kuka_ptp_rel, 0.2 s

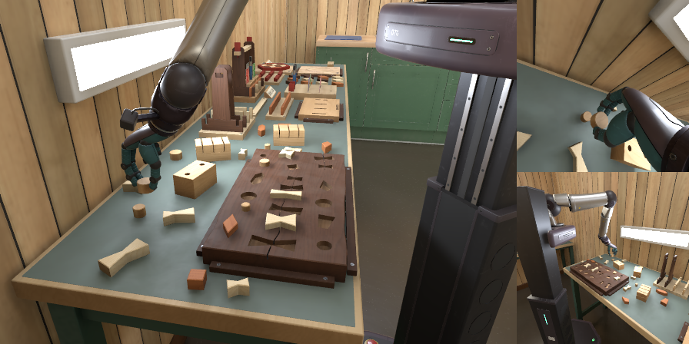R joints 58 84 39 90 45 -47 -58, 529 -286 82, 1 0 -100, 58 -82 1, 28, tips 15 25 124, 24 68 125, 6 69 125, -10 42 56, -22 42 51. Torso joints 956. Base. Camera 583 432 429, -36 -83 -43, -92 40 -1

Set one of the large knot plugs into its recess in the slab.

PTP_REL {A1 2.54, A2 -0.71, A3 -0.06, A4 7.80, A5 -2.10, A6 -6.30, A7 7.00}
GRIP(13.3)
